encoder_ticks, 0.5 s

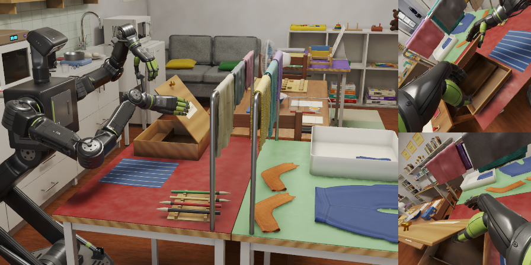R joints 68 11 -58 101 -147 57 -73, 524 167 1020, 8 91 -41, 100 -6 6, 89, tips 15 -5 125, 21 100 125, 4 100 125, -12 100 122, -28 99 105. L joints 113 81 -59 117 105 -100 22, 337 333 1096, 1 1 -100, -94 34 0, 50, tips 15 -14 124, 21 -79 126, 4 -80 126, -12 -80 122, -28 -81 109. Torso joints 290. Base. Camera 1074 -1753 1527, -22 93 -30, 97 22 -1
2827,2169,1385,3195,371,2691,1222,89,15,-5,125,21,100,125,4,100,125,-12,100,122,-28,99,105,3329,2965,1372,3377,3248,912,2299,50,15,-14,124,21,-79,126,4,-80,126,-12,-80,122,-28,-81,109,290,0,0,2048

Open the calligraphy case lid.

2890,2163,1371,3137,403,2687,1259,45,16,30,125,21,80,127,4,90,125,-12,94,122,-28,96,107,3329,2964,1372,3377,3248,912,2299,50,15,-15,124,21,-79,126,4,-80,125,-12,-80,122,-28,-81,109,290,0,0,2048
